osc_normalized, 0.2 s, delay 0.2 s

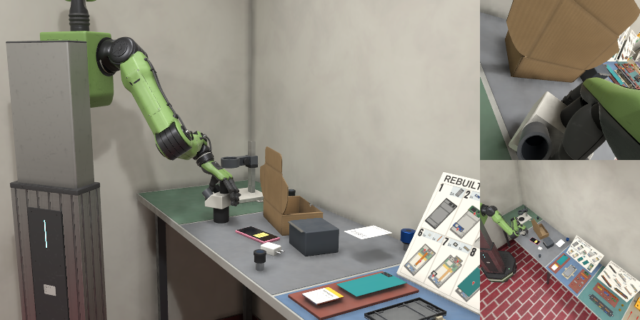R 234 -422 81, -6 -1 -100, -14 -99 2, 96, tips 15 -12 123, 21 104 125, 4 106 126, -12 106 122. Base. Camera -1362 -1127 561, 91 36 -19, 37 -93 0

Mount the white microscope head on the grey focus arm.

[0.000, 0.000, 0.000, 0.000, 0.000, 0.000, -0.81, 0.000, 0.058, 0.009, -0.001, -0.043, 0.011, 0.000, -0.032, 0.000, 0.000, -0.026, 0.000, 0.000, 0.000, 0.000]
